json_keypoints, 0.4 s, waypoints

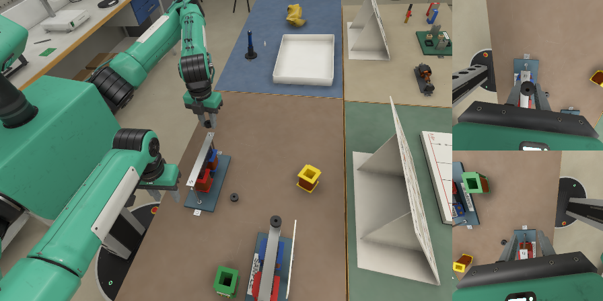R 383 14 1015, 0 0 -100, -97 -26 0, 44. L 369 307 1006, 0 0 -100, 100 0 0, 28. Base. Camera 730 -217 1590, -34 56 -76, 92 38 -13
{"right": {"points": [383.8, 13.5, 1134.6, 414.2, 22.0, 1014.5, 352.6, 5.5, 1014.6]}, "left": {"points": [368.8, 307.9, 1125.6, 393.3, 307.4, 1005.6, 345.1, 307.5, 1005.5]}, "base": [0.0, 0.0, 0.000]}

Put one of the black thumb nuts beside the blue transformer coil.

{"right": {"points": [384.3, 13.5, 1134.3, 414.6, 22.0, 1014.2, 353.0, 5.5, 1014.4]}, "left": {"points": [362.5, 310.5, 1117.6, 381.1, 310.4, 997.5, 343.4, 310.4, 997.6]}}
